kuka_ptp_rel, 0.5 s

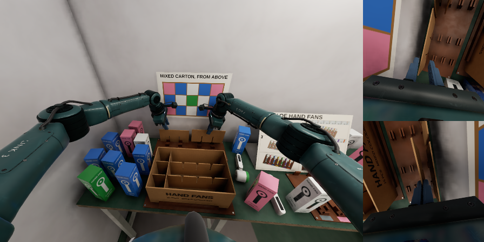R joints 80 12 -81 42 -93 77 -63, 638 -98 131, 7 21 -98, 100 2 8, 2. L joints 86 23 -96 56 93 -62 -58, 654 140 145, 26 -21 -94, -96 -1 -26, 24. Torso joints 418. Base. Head 5 36. Camera 116 8 576, 81 7 -59, 9 -100 0

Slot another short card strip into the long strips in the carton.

R: PTP_REL {A1 5.72, A2 8.31, A3 1.73, A4 18.78, A5 2.53, A6 8.12, A7 6.78}
R: GRIP(0.2)
L: PTP_REL {A1 0.03, A2 0.09, A3 0.01, A4 0.11, A5 0.00, A6 0.00, A7 0.03}
